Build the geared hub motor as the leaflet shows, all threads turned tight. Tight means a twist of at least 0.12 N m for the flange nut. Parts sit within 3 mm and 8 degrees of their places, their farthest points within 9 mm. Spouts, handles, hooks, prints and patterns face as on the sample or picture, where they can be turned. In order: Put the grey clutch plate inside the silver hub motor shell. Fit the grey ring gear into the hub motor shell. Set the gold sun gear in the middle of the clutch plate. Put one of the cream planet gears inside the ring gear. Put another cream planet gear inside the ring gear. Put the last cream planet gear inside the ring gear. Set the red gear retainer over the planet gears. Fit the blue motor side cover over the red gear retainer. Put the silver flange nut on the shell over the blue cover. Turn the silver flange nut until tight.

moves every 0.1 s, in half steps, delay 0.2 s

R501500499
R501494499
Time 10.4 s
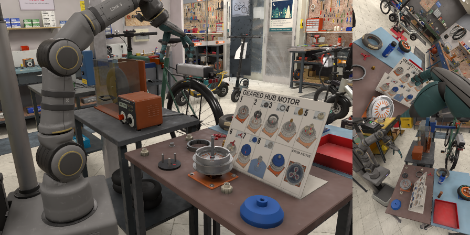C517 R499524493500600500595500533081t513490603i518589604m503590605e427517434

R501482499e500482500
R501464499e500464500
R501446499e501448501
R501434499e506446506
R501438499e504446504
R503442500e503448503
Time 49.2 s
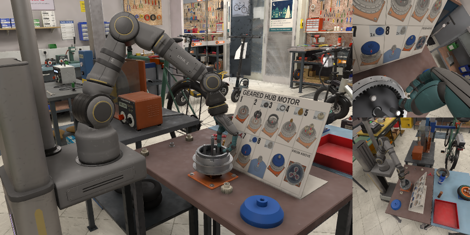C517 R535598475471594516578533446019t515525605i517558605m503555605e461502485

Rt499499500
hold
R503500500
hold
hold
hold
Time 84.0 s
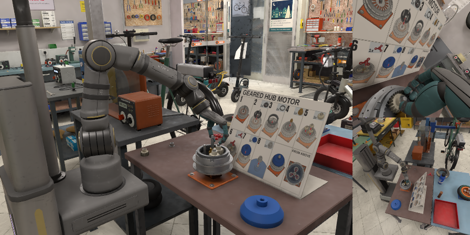C517 R532594490501600500588499453017t513524604i519554605m503553605e444520461

R395438539500504500500m501503500e487520422
R378474545499504501500e489518443
R371500549499504501500e492514460
R371518552499504501500e494506483
R374530558500504503500e499498501
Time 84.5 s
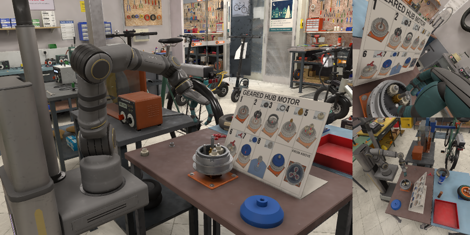C517 R511581498502600500587498451032t513517604i518561605m504562605e442524444

R378540565500504503500e501490527
R384548573499504504500e501482550
R394554580499504504500
R401560587500504506500
R411566592501504504500
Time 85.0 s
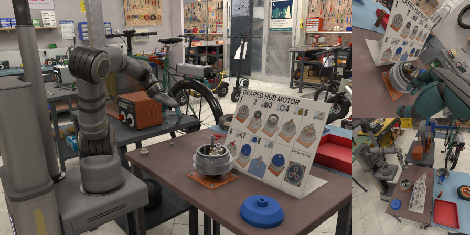C517 R488587510502600500586498448032t513517604i518561605m504562605e442522449

R418570596501504504500
R423570596500504503500
R428568595500504503500
R438558582
R453546564
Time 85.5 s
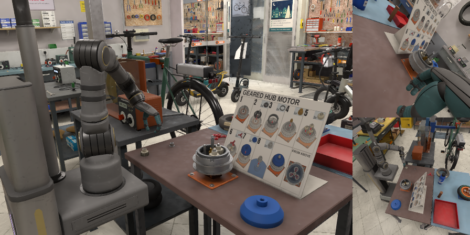C517 R470601529501600500584499446032t513517604i518561605m504562605e436519474

R472530540
hold
hold
R500500500
hold
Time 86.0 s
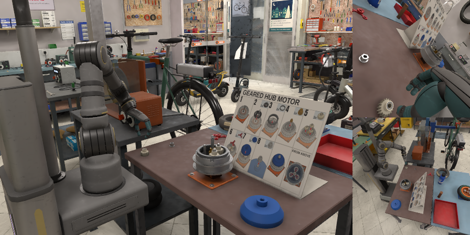C517 R461608540500600500584500445032t513517604i518561605m504562605e432521485

hold
R501510499
R503526497501502501500
R503552497
R504572499
R501576499
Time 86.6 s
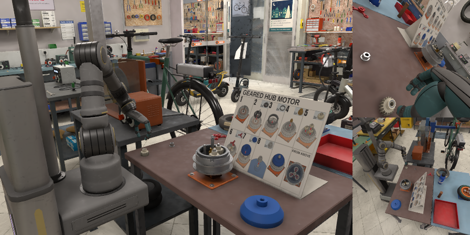C517 R461612540499600500583501445032t513517604i518561605m504562605e431522487

R501564499
R501540499
hold
hold
hold
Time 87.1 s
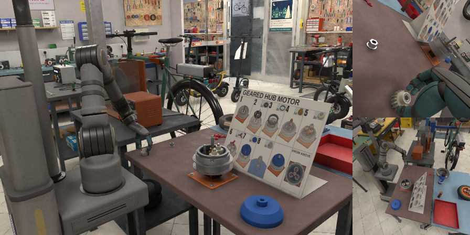C517 R461624540499600500583501444032t513517604i518561605m504562605e429525494

R501500499i500499500
R503502500t500506500i500494500m500494500
R503504500t500511500i500489500m500489500
Rt500506499i500496499m500498499
Rt500499500i500498500m500499500
R501500499t501504499i500495499m500498499
Rt501507499i500493499m500496500
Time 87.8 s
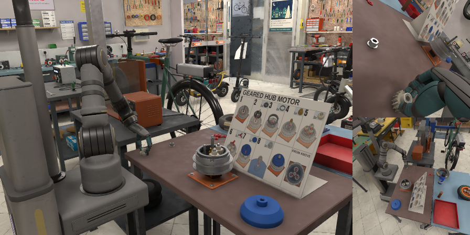C517 R461625540499600500583501444018t513524604i518555605m504555605e429525494

Rt501506499i500495499
R501498499t501506499i499494499m500498500
R501484499t501507498i499493498m500498499
R506468497500502500500t501505499i499494499m500499500
R527450484500512500500t500506499m500498500
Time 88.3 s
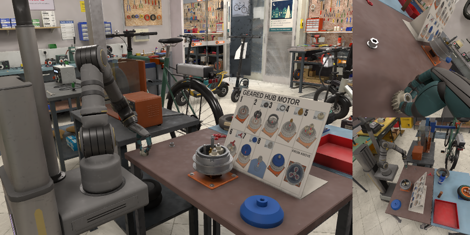C517 R461624540499600501583501444014t513525604i518552605m504552605e429525494

R552440470500522500500t501507498i500494498
R579438455500536500500t501509498i500492498m500498500
R595438445499542499500t501510497i500491497m500497499
R602442441499546499500t501511497
R606442439499548499500t502512497i499490497m500497499
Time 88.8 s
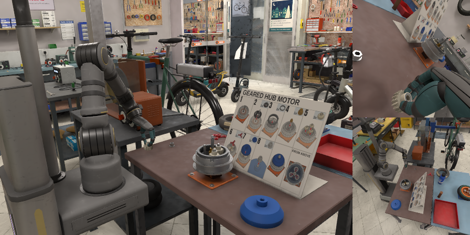C517 R470614535499600501575501434012t513526604i518551606m504551605e434522487

R606444439497548500500t502513496i499489496m500497499
R608444438497548500500t502515496m500496499
R605444438497548500500t502516495i499487495
R605444438499548499500t503517494m500495498e518510527
R602446435499548499500t503518494i499486495
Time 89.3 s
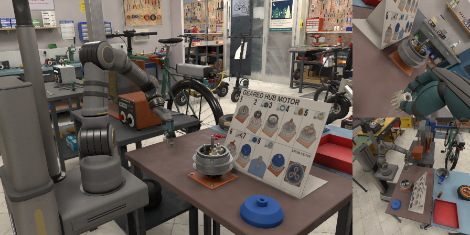C517 R492602522499600500548500412011t512527604i518551606m504550605e439521485

R599450432497546497500t503519493
R591460421499546499500t503517494
R579472410499546499500t503515495i499488496m500496499
R562486398497546500500t502514496i499489496m500497499
R548498395497542500500t502512496
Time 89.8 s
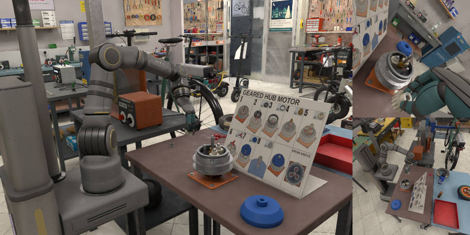C517 R513591508500600499515499401010t512527604i518551606m503549605e445524492

R531506410497534500500t502511497i499490497m500498499
R519508431499524499500t502510497i500491497
R509506460t502509497i500492497m500499499
R504502482
Rt501508498
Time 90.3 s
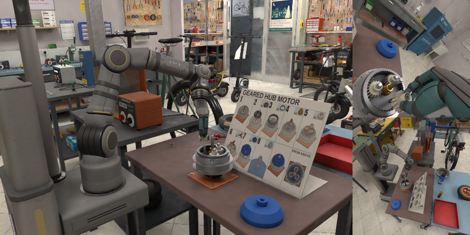C517 R521591489499600498489498401011t513526604i518551606m503549605e450526493

Rt502512496i499490497m501498499
Rt502518494i499487495m501496498
R500500500500502500500t503520493i499486495m501495498
R499502501500506503500m500495498
R499508501500512503500
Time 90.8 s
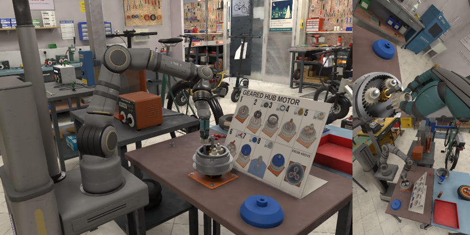C517 R522591488500600497488497401011t512527604i519551606m504549604e450526492

R499514501500510503500t503517494
R500520500t503516495i498487495m500496499
R500522500t503514496i498488496m500497499
R500526500t503513496i498489496
R500530500t503511497i498490497m500498499
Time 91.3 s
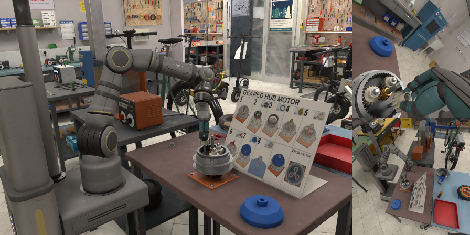C517 R521594488498600497482497402010t512527604i519551606m503549605e451527495

R500532500t502510497i499491497m500499499
R500534500t502509498i499492498m500499500
R500534500t501508498
R500534500i499492497
R500530500m500499500
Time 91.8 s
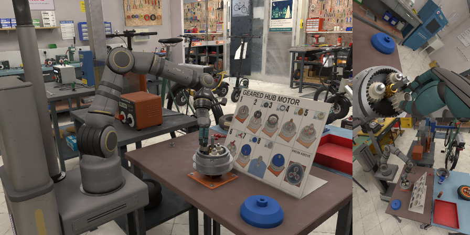C517 R521600488498600497482497402011t513526604i518551606m503549605e452529496

R501522501t501506499i500493498
Ri500494498m500500499
Rt501507498i500493498
hold
Rt501508498i499492498m501498500
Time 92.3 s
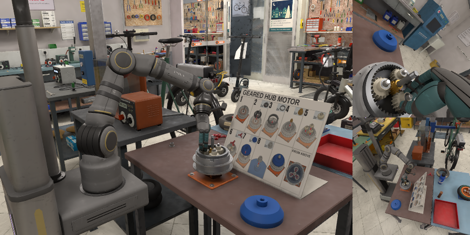C517 R521603488498600497482497402012t513526604i518551606m504550605e453529497

Ri499493498m500498500
R503510500t500503500i500498500m500499500
R501504501t500499500i500501500m500501500
R501492501i500502500m500502500
R501474504t500497500i500503500m500503500
R499448524499490501500t500497500i500502500m500503500
R496428547499478501500t500494500i500506500m500506500
R491418571497464500500t500491500i500510499m500510500
R489416585497458500500m500509500
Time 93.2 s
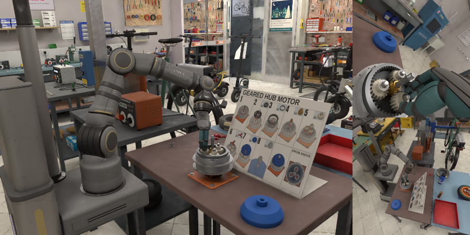C517 R521597491498600497487497401020t512522605i518556606m503554605e451528496

R490418592497454500500i500505499
R491422593497454500500i500501500
R497436593496454499500
R501450592496454499500
R508470591496454499500
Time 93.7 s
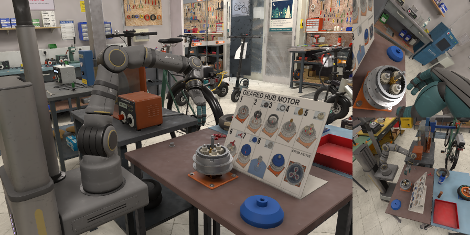C517 R519581508499600495516495401035t512515604i518564605m503563605e446526495

R515486586497454500500
R521506586499454499500
R527520583499454499500
R531534582497454497500
R535542581497454497500
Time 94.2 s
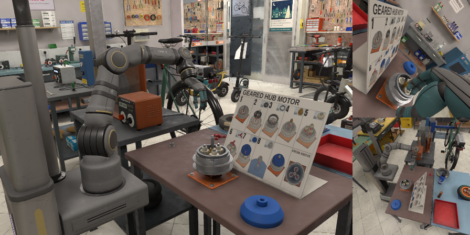C517 R521577527503600492547492412036t512515604i518563605m503563605e446529501

R539548579497454497500
R539552579500454497500
R539554579500454497500
R539554579500454497500
R541552578499454496500
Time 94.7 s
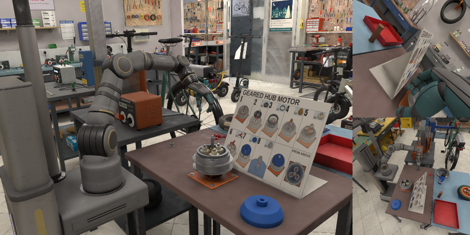C517 R528586544507599492573489433036t512515604i518563605m503563605e449536509

R539554579500452494500
R539554579501452496500
R539554579501454496500
R541552578501454496500
R541552578501454496500
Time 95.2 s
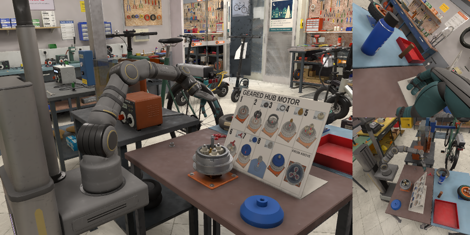C517 R536597562512599494591486462036t512515604i518563605m503563605e453544515

R539552576501454496500
R538550575501456496500
R532544564501462496500
R525532548503470497500
R516518527501482499500
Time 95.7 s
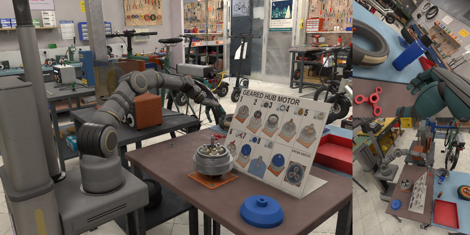C517 R544608578516599498598484493036t512515604i518563605m503563605e461555520

R508508511
hold
hold
hold
hold
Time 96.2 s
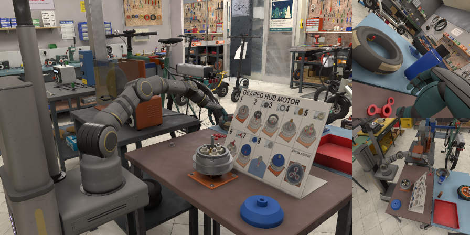C517 R547612583517599500598483503036t512515604i518563605m503563605e463558520

hold
hold
R500498497
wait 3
R501516499
R500536497
R499562499
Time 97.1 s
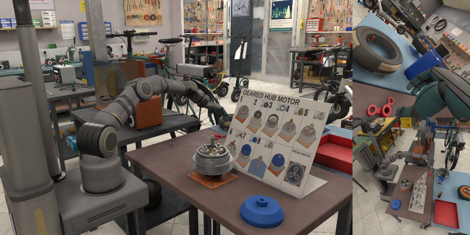C517 R547613583517599500598483503036t512515604i518563605m503563605e463558520

R499574499
R500572500
R501556499
R501532499
hold
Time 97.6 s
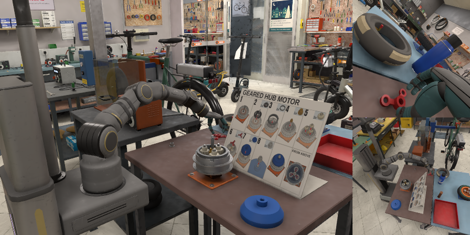C517 R546626583517599500598483503036t512515604i518563605m503563605e463563522

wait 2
Rt500503500i500497500m500498500
R501502499t500509500i500491500m500492500
Rt500505500i500495500m500496500
Rt501506499i500497499
Rt501512497i500493498m500497499
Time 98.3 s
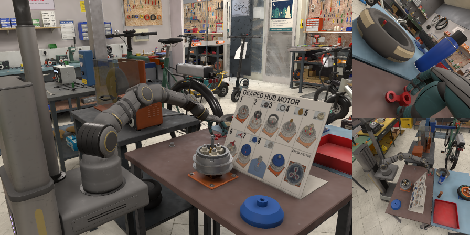C517 R546628583517599500598483503026t512520605i518558606m503559605e463564523

Rt502518495i499489497m500494498
hold
R500496500i499490497
R501484499i500489497m500496499
R500464497
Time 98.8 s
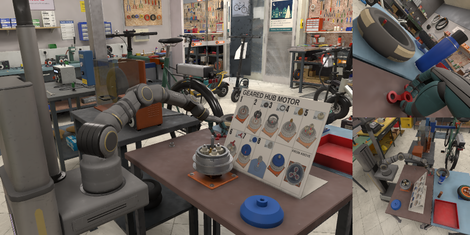C517 R546628583517599500598483503016t513527603i517555605m503555604e463564523

R499436487503498500500t502513496i500489497
R496414473501494501500t502514496i499489497
R492402449500490500500
R486402426499488501500
R480406409499486501500
